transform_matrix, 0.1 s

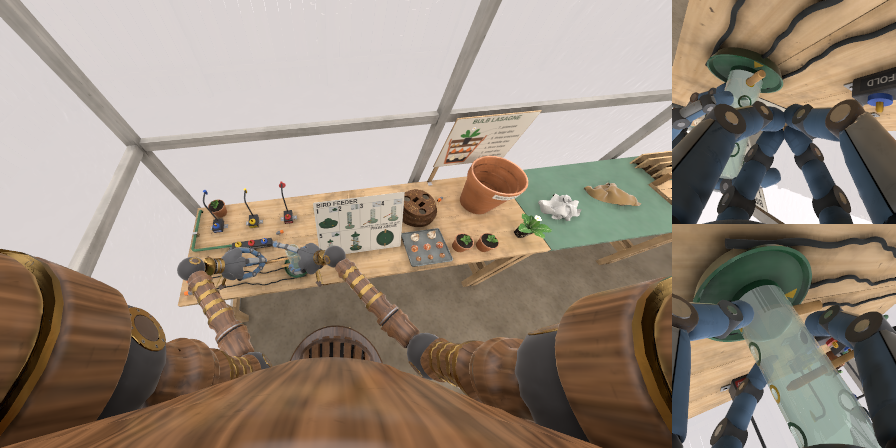R 498 201 80, 23 64 -73, 25 68 68, 154, tips 0 -50 180, 37 4 184, 0 124 172, -34 5 183. L 467 352 118, 41 -57 -72, 3 79 -61, 8, tips 0 13 179, 10 -1 178, -1 -14 179, -13 0 179. Base. Camera 98 4 1062, 52 2 -85, 3 -100 0
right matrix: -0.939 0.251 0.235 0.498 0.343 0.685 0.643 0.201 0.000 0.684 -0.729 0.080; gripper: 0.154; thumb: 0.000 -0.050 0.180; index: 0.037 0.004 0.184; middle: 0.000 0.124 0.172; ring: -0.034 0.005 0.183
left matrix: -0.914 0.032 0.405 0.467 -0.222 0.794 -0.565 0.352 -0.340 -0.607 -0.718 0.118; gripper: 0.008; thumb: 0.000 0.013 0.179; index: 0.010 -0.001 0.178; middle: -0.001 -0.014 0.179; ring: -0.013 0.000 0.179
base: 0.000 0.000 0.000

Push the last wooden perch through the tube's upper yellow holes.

right matrix: -0.940 0.255 0.228 0.497 0.342 0.698 0.629 0.200 0.001 0.669 -0.743 0.067; gripper: 0.139; thumb: 0.000 -0.049 0.180; index: 0.022 -0.001 0.179; middle: 0.000 0.109 0.180; ring: -0.020 0.000 0.179
left matrix: -0.914 0.034 0.404 0.469 -0.223 0.790 -0.571 0.349 -0.339 -0.612 -0.715 0.122; gripper: 0.006; index: 0.009 -0.012 0.177; middle: 0.000 -0.012 0.179
